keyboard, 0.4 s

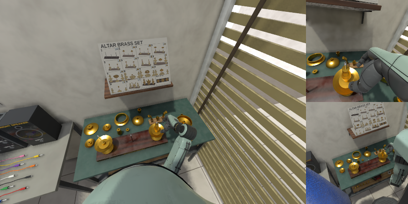R 72 694 419, -49 87 10, 19 -1 98, 41, tips 19 15 149, 19 97 150, 8 53 87, -13 49 77. Base. Head -12 46. Camera 902, 0 72 69, 100 0 0

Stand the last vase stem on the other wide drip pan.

> a67 r35 w19 q11 middle 0 0 1 ring 0 0 1
